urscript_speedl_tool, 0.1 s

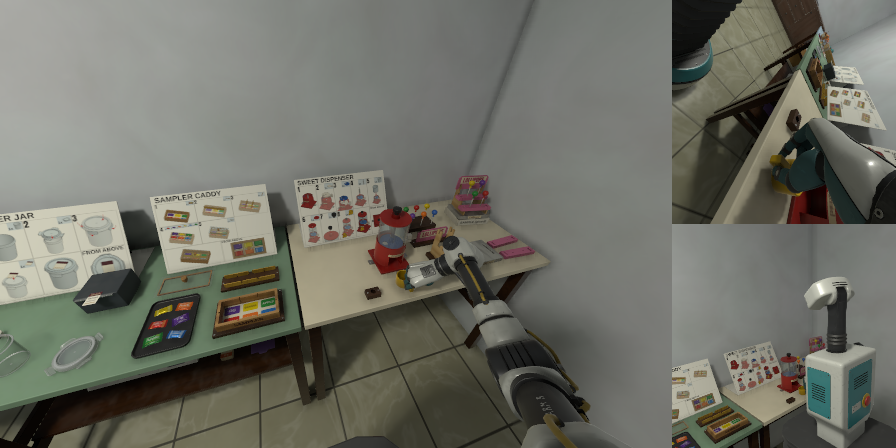R 267 646 512, -11 91 39, -97 0 -25, 3, tips 15 34 124, 17 58 125, 7 45 63, -10 43 56, -22 42 51. Base. Camera 681, 0 59 81, 100 0 0

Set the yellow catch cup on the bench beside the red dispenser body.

speedl(in_tool([-0.007, -0.004, -0.013, 0.00, 0.00, 0.00]), a=5)
rq_move(240)
set_thumb([-0.001, -0.025, 0.002])
set_index([-0.002, 0.024, 0.001])
set_middle([0.000, 0.000, 0.000])
set_ring([0.000, 0.000, 0.000])
set_little([0.000, 0.000, 0.000])
set_base([0.000, 0.000, 0.00])
